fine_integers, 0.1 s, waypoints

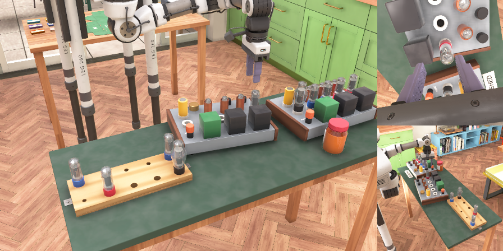R 671 259 218, 1 0 -100, -96 28 -1, 46. Base. Camera 1504 -473 729, -73 42 -54, 51 86 -1
67095,25905,21751,-18855,25064,-57,4620,0,0,0

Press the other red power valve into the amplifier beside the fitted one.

67089,23376,22768,-18815,25137,-19,4811,28,-5,-1
